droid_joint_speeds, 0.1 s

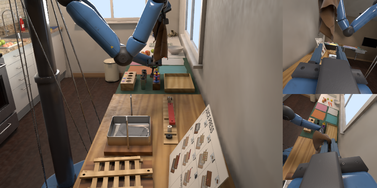R joints 6 32 122 68 -115 -58, 524 -76 551, 22 82 -53, 90 3 43, 12. L joints 4 25 41 103 -108 -110, 511 36 281, -13 -94 33, -99 14 0, 48. Torso joints 842. Base. Camera 232 -1426 709, 12 91 -40, 99 -14 -3

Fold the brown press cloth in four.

[-0.01, 0.00, -0.01, -0.01, 0.00, -0.01, 0.93, -0.19, -0.02, -0.02, 0.11, 0.05, -0.02, 0.56, 0.000, 0.000, 0.000, 0.00]
